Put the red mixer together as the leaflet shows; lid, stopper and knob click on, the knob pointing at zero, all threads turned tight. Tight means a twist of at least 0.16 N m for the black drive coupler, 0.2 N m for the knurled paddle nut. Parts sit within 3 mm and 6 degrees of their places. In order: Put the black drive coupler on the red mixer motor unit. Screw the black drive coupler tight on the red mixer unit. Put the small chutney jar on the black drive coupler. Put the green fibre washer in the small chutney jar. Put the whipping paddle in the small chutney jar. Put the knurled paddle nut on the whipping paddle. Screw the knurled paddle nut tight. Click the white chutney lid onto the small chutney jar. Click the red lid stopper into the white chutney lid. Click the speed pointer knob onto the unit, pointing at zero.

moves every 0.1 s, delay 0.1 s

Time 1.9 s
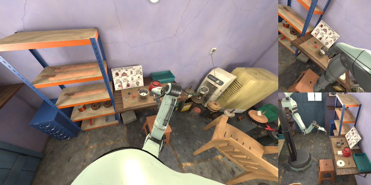C546 R529645367500600500468500595115t519487648i527625649m505626650r484626645e517652288 E481546

hold
R494500501
R484500503
R470500506
R458500509
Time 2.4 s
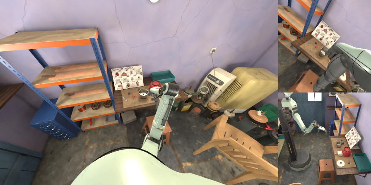C546 R524645368500600500468500595115t519487648i527625649m505626650r484626645e515652289 E481546

R450500509
R445500509
R443500507
R443500505
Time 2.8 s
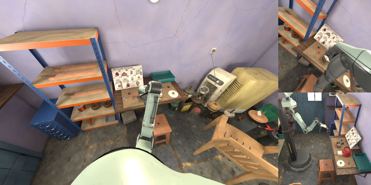C546 R501646372501600500468501595115t519487648i527625649m505626650r484626645e505653290 E481546

R443500503
R443500501
R444499499
R447499498
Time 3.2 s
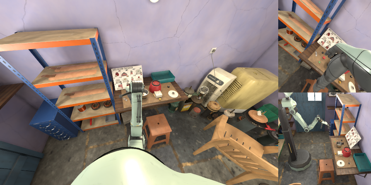C546 R476646373501600500468501595115t519487648i527625649m505626650r484626645e493654291 E481546

R455500497
R466500498
R477500499
R487500499
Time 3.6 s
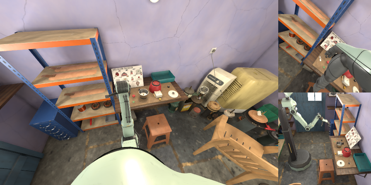C546 R458645372501600500468500595115t519487648i527625649m505626650r484626645e483653291 E481546

R494500499
hold
R499500500
hold
hold
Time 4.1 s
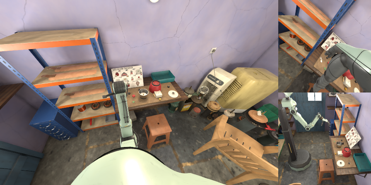C546 R455646372500600500468500595115t519487648i527625649m505626650r484626645e481653291 E481546

hold
B500500498
B499500495
B497500489
B495500483
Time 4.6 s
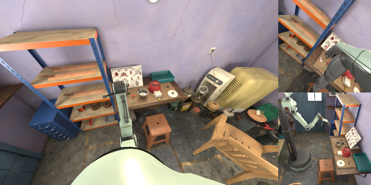C546 R455646372500600500468500595115t519487648i527625649m505626650r484626645e481653290 E481546

B494500478
R502499499 B493500473
B492500467
B490500463
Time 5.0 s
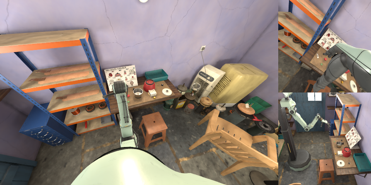C546 R455645372500600500468500595115t519487648i527625649m505626650r484626645e480653291 E481546

B489500459
B488501454
B487501450
R501500500 B486501447
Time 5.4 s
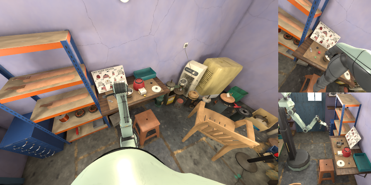C546 R455645372500600500468500595115t519487648i527625649m505626650r484626645e479653291 E481546

B485501444
B484501441
B484501439
B484501436
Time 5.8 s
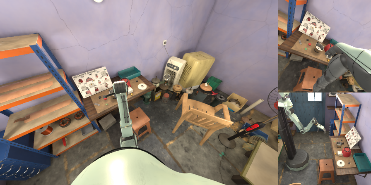C546 R455645372500600500468500595115t519487648i527625649m505626650r484626645e479653291 E481546

B483501435
B482501434
R500500500 B482501432
B482501431
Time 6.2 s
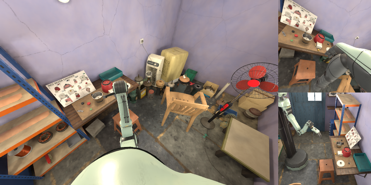C546 R455646372500600500468500595115t519487648i527625649m505626650r484626645e479653291 E481546

B482501432
B482501432
B483501433
B483501435
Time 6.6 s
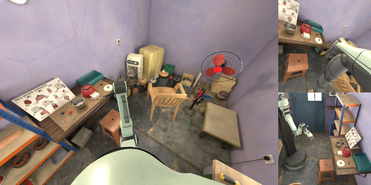C546 R455646372500600500468500595115t519487648i527625649m505626650r484626645e479653291 E481546

B483501437
B483501438
B484501441
B485501444
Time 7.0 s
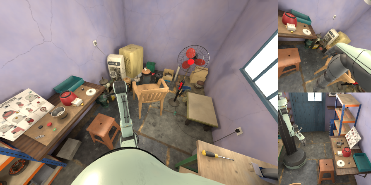C546 R455646372500600500468500595115t519487648i527625649m505626650r484626645e479653291 E481546

B487501447
R499500500 B488501451
B488501455
B489501460
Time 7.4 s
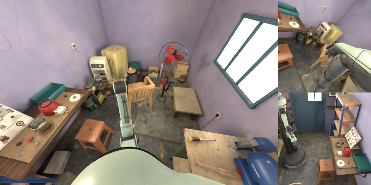C546 R455646372500600500468500595115t519487648i527625649m505626650r484626645e480653291 E481546

B490501464
B492501469
R499500500 B493501474
B494501479
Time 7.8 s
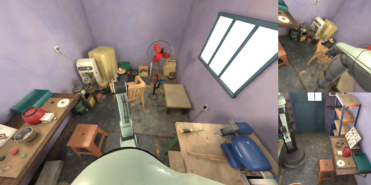C546 R455645372500600500468500595115t519487648i527625649m505626650r484626645e480653291 E481546

B496501484
R499500499 B498501489
B499501494
B502501498
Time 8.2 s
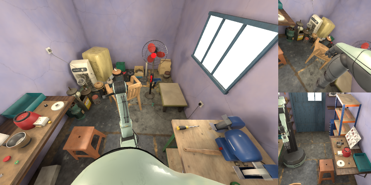C546 R455645372500600500468500595115t519487648i527625649m505626650r484626645e481653291 E481546

B510501500
B520501499
B529500496
B538500494
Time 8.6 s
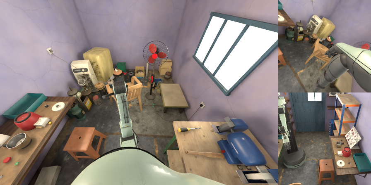C546 R455645372500600500468500595115t519487648i527625649m505626650r484626645e481654290 E481546

B545500496
B550500496
B555500496
B558500496
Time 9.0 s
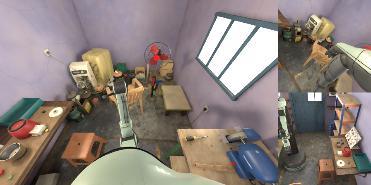C546 R455645372500600500468500595115t519487648i527625649m505626650r484626645e482653288 E481546

B558499496
B557499497
B554499499
B550499499
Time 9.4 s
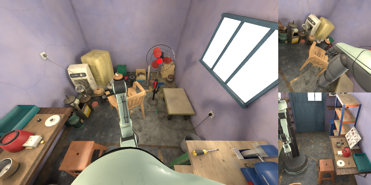C546 R455646372500600500468500595115t519487648i527625649m505626650r484626645e482653287 E481546

R500499499 B543499499
B536499500
B528500501
B519500502
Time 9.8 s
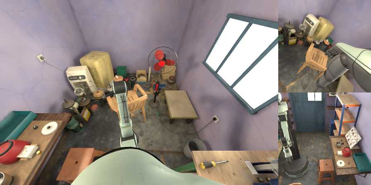C546 R455646372500600500468500595115t519487648i527625649m505626650r484626645e482653288 E481546

B509500501
B503500503
B502500508
B504500514
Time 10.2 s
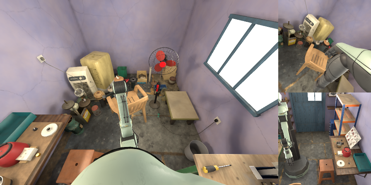C546 R455645372500600500468500595115t519487648i527625649m505626650r484626645e481653291 E481546

B506500520
B509500525
B511500530
R499500499 B513500535
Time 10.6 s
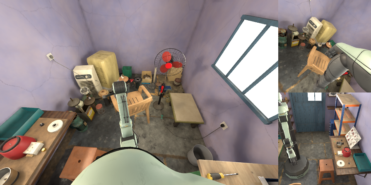C546 R455645372500600500468500595115t519487648i527625649m505626650r484626645e482653290 E481546

B514500540
R499500500 B516500544
B518500549
B519501553
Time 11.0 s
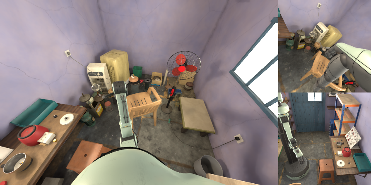C546 R454645372500600500468500595115t519487648i527625649m505626650r484626645e482653290 E481546

B521501557
B522501559
R499500500 B523501562
B523501565
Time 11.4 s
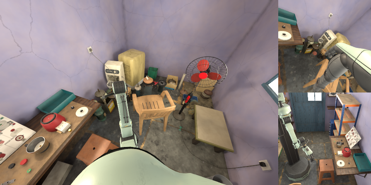C546 R454645372500600500468500595115t519487648i527625649m505626650r484626645e483653290 E481546

B524501567
B525501567
B525501568
B525502569
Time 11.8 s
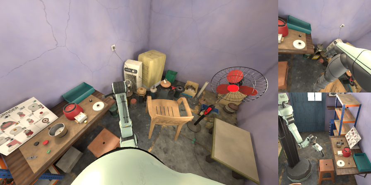C546 R454645372500600500468500595115t519487648i527625649m505626650r484626645e483653290 E481546

B525502568
B524502565
B524502564
B523501563
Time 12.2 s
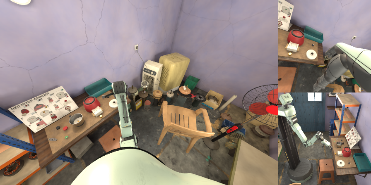C546 R454646372500600500468500595115t519487648i527625649m505626650r484626645e483653289 E481546

B522501560
B521501558
B520501555
B519501551
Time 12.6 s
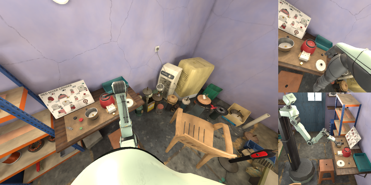C546 R454646372500600500468500595115t519487648i527625649m505626650r484626645e482653290 E481546

B517501547
B515501541
B514501536
B512501531
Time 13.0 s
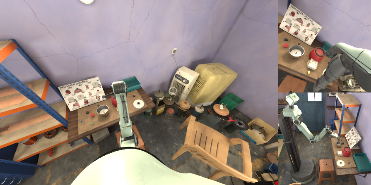C546 R454646372500600500468500595115t519487648i527625649m505626650r484626645e482653290 E481546

R501500500 B510501526
B508501521
B505500515
R501499500 B503500509
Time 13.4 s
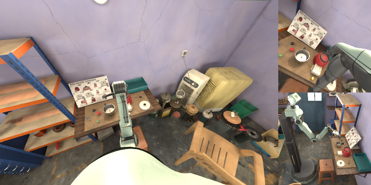C546 R455646372500600500468500595115t519487648i527625649m505626650r484626645e481653290 E481546

R502499499
hold
hold
hold
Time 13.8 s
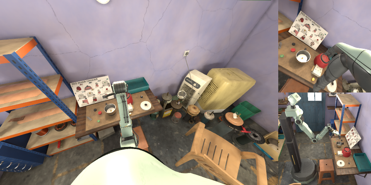C546 R455645372500600500468500595115t519487648i527625649m505626650r484626645e481653290 E481546

R495500492500499500500
R490500482500497500500
R486500473500496500500
R484499469500495500500
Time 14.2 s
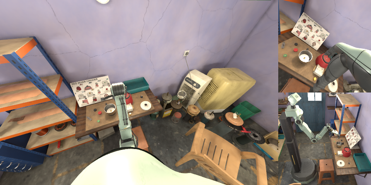C546 R452645366500600500465500594115t519487648i527625649m505626650r484626645e480654288 E481546

R486500472500496500500
R490500480499497500500
R495501490499498500500
hold
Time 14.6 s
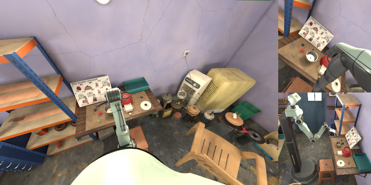C546 R447645356500600500460500592115t519487648i527625649m505626650r484626645e479657282 E481546

hold
hold
hold
R500502500
R500506500e500506501
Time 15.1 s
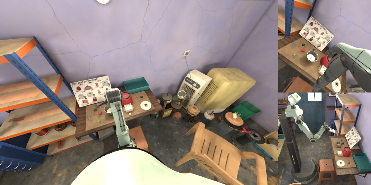C546 R446646356500600500460500592115t519487648i527625649m505626650r484626645e479657282 E481546

R500510500e499511502
R500514500e499515502
R500518500e500518501
R500522500e500521499
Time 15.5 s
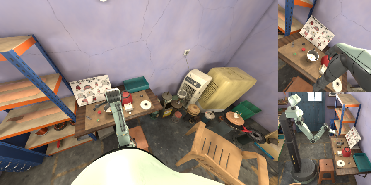C546 R446646356500600500460500592115t519487648i527625649m505626650r484626645e478657282 E481546

R500525500e501522497
R500525500e501522496
R500522500e501521498
R500520500e500520500
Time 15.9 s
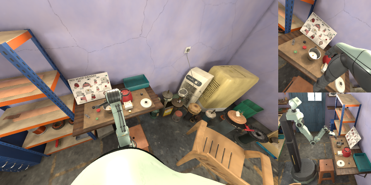C546 R446647356500600500460500592115t519487648i527625649m505626650r484626645e479658281 E481546

R500520500e500520501
R500520500e500520501
R500520500e500520500
R500519500e500520500
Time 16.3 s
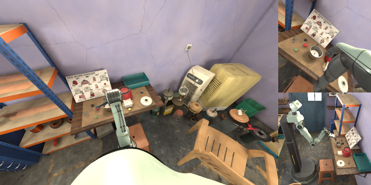C546 R446647356500600500460500592115t519487648i527625649m505626650r484626645e479658281 E481546

R500519499e500519501
R500520500e500520500
R500520500e500520501
R500520500e500520501
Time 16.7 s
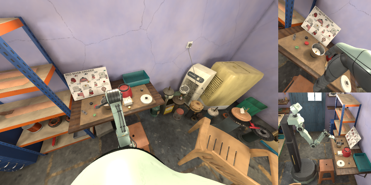C546 R446647356500600500460500592115t519487648i527625649m505626650r484626645e479658281 E481546

R500521500e500520500
R500520500e500520500
R500520500e500520500
R500520500e500520500
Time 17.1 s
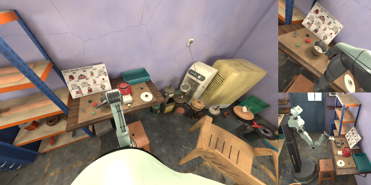C546 R446647356500600500460500592115t519487648i527625649m505626650r484626645e479658281 E481546

R500520500e500520500
R500519500e500520501
R500520500e500520500
R500519500e500520501
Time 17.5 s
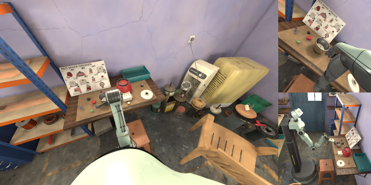C546 R446647356500600500460500592115t519487648i527625649m505626650r484626645e479658281 E481546

R500520500e500520501
R500521500e500521500
R500521499e500521500
R500519500e500520502
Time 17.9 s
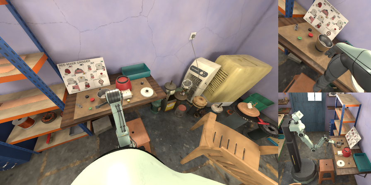C546 R446647356500600500460500592115t519487648i527625649m505626650r484626645e479658281 E481546

R500515500e499518504
R500511500e499514504
R500507500e499508502
hold
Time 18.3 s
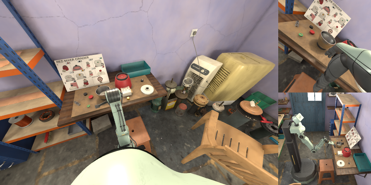C546 R446645356500600500460500592115t519487648i527625649m505626650r484626645e478657282 E481546

hold
hold
hold
E503500
E521500
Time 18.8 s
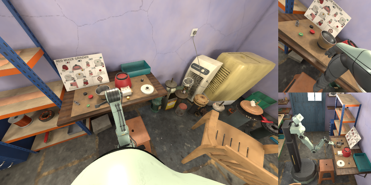C546 R447645356500600500460500592115t519487648i527625649m505626650r484626645e478657282 E481546

E547500
E568500
E570500
E549500
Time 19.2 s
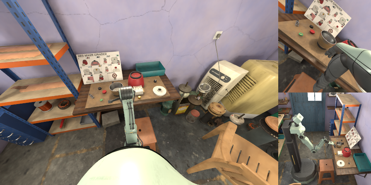C546 R473645363500600500479500598115t519487648i527625649m505626650r484626645e490657284 E493546

hold
hold
hold
hold
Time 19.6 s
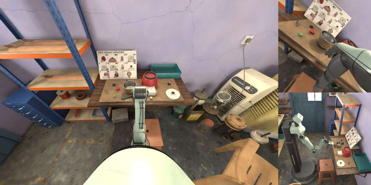C546 R491645365500600500492500600115t519487648i527625649m505626650r484626645e497657285 E500546

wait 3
Rr500499500
Ri501500500m501500500r500479501
Ri503500500m502500500r500444487
Rm503500500r502427452
Rr503450440
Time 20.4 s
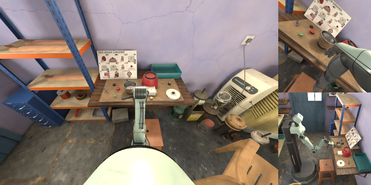C546 R491645365500600500492500600115t519487648i529625649m507626650r483584640e497657285 E500546

Rr502480454
hold
Rr500499492
R499500500t500501500i500496501m500499500
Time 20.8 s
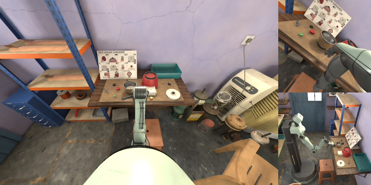C546 R491645365500600500492500600115t519487647i530625649m508626650r486548584e497657285 E500546

R490500503500498500500t500505501i500493501m500495500
R478500507500496500500t500508501i501490501m500492500
R463499512500495500500t500510501i501490500m500490500
R452499515500493500500t500510500i500490499m500489500
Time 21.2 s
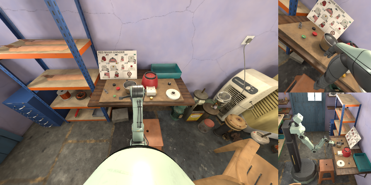C546 R484645367500600500488500599105t520494649i531615650m508619650r486548580e495657286 E500546

R445499517500492500500t500510500i500490500m500489500
R442499519501491501500t500510500i500490500m500489500
R446499523501491501500t500511500i500490500m500489500
R451500529501491501500t500511500i500489500m500489500
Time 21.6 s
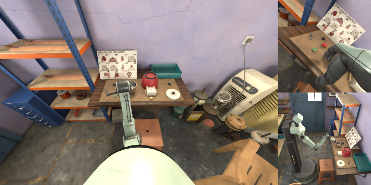C546 R460645376501600500475500597079t520506649i531602650m508605650r486548580e485653292 E500546

R460500538501491501500t500511500i500489500m500489500
R470501546501491501500t500510500i500489500m500489500
R478501550502492501500t500510500i500495500m500490500
R484501551502493501500t500508500i500496500m500495500
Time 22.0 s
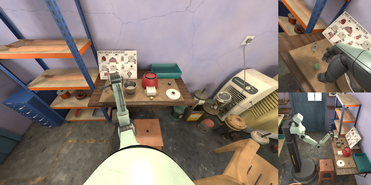C546 R443645394501600499462501593051t520520649i531589650m508591650r486548580e478644303 E500546

R486501548502493502500t500502500m500497500
R488501545502494502500t500498500i500499500
R489501542502494501500t500505499i500496499m500496499r500501499
R489500540502494501500t500502500i500499500m500499500
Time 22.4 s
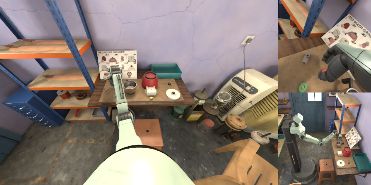C546 R436646414500600499453500588045t520523649i531586650m508587650r486548580e475631316 E500546

R491500537502495501500t500505500i500498500m500498500
R494500528502497501500t500499500i500502500m500501500
R497500517502498501500m500501500
R499500508r500500501
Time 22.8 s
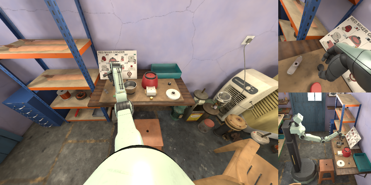C546 R432646428500600500446500584039t520527649i531585650m508585650r486549579e474617326 E500546

R501500504
R501501502
hold
hold
